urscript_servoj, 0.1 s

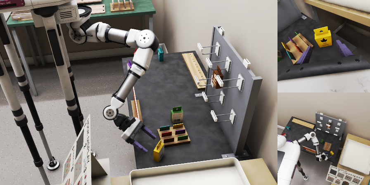R joints 36 95 132 113 -23 -83 47, 433 -515 787, 63 -57 -53, -67 -74 0, 80. Torso joints 656. Base. Camera 211 -1351 1769, 17 76 -62, 97 -26 -5
servoj([0.6238, 1.6548, 2.2969, 1.9801, -0.3992, -1.4544, 0.8176])
rq_move(69)
set_torso([0.656])
set_base([0.000, 0.000, 0.0000])

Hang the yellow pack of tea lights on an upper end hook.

servoj([0.6193, 1.6539, 2.2969, 1.9750, -0.3922, -1.4445, 0.8214])
set_torso([0.653])
set_base([0.000, 0.000, 0.0001])
